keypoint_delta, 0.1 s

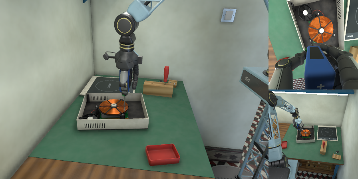R -20 354 771, 2 99 10, 20 -10 97, 36, tips 0 -29 176, 30 29 178, 0 30 178, -30 17 175. Base. Camera 557, 2 43 90, 100 -4 0

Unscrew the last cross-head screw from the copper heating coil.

R497500501504499513498502484t500519493i500485496m500481495r500500500 B500500500
